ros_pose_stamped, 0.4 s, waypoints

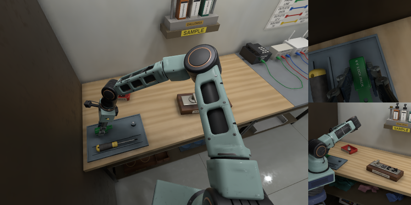R 311 498 45, -19 35 -92, 88 48 0, 31. Base. Head 12 51. Camera -5 151 735, 61 13 -78, 21 -98 0
pose: {position: {x: 0.3105, y: 0.4984, z: 0.0453}, orientation: {x: -0.500, y: -0.841, z: -0.104, w: 0.178}}
gripper: {position: 0.0310}
base: {forward: 0.0000, left: 0.0000, turn_left: 0.000}
head: {pan: 0.210, tilt: 0.891}

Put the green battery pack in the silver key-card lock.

pose: {position: {x: 0.3550, y: 0.4235, z: 0.1395}, orientation: {x: -0.507, y: -0.837, z: -0.108, w: 0.175}}
gripper: {position: 0.0000}
base: {forward: -0.0002, left: -0.0001, turn_left: 0.000}
head: {pan: 0.208, tilt: 0.890}
